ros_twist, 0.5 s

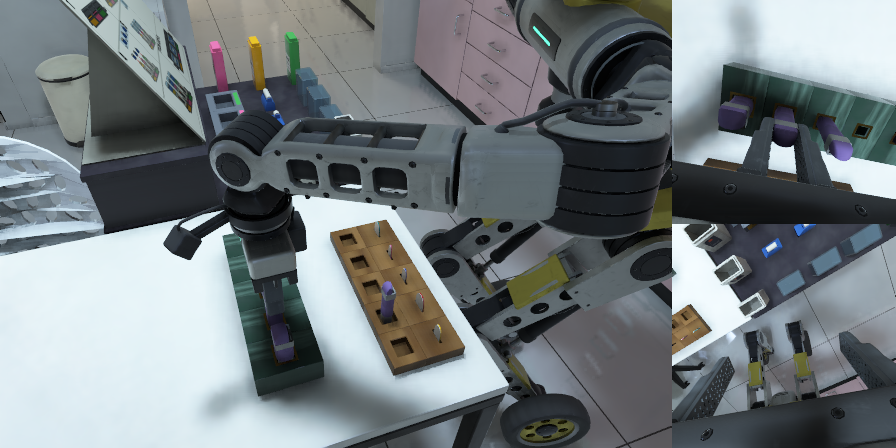R 388 -111 331, 0 0 -100, 0 -100 0, 110. L 515 349 84, 0 0 -100, 30 -95 0, 23. Base. Camera 440 732 541, -1 -75 -67, -100 2 -1

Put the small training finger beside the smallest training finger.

right_twist: {linear: {x: 0.000, y: 0.000, z: 0.000}, angular: {x: 0.00, y: 0.00, z: 0.00}}
right_gripper: {position: 0.110}
left_twist: {linear: {x: 0.000, y: 0.000, z: 0.028}, angular: {x: 0.00, y: 0.00, z: 0.00}}
left_gripper: {position: 0.038}
cmd_vel: {linear: {x: 0.000, y: 0.000}, angular: {z: 0.000}}
